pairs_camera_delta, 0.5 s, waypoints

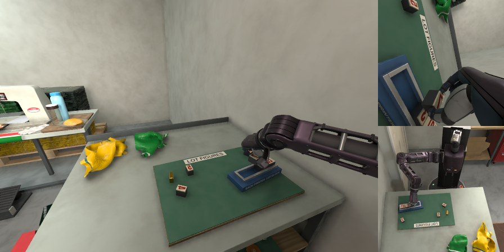R 232 109 522, 42 68 60, -56 -33 76, 17, tips 13 19 104, 13 58 105, 6 38 53, -8 35 47, -18 35 43. Base. Camera 404, 0 -91 -40

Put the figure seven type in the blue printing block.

position x=+4 y=+4 z=-10 rotation rx=+0.0 ry=+6.2 rz=+3.0 grip=-15 thumb thumb_x=+1 thumb_y=+15 thumb_z=-3 index index_x=+1 index_y=-13 index_z=-4 middle middle_x=+0 middle_y=-1 middle_z=+1 ring ring_x=+0 ring_y=-1 ring_z=+1 little little_x=+0 little_y=+0 little_z=+0 | base forward=+0 left=+0 turn_left=+0.0
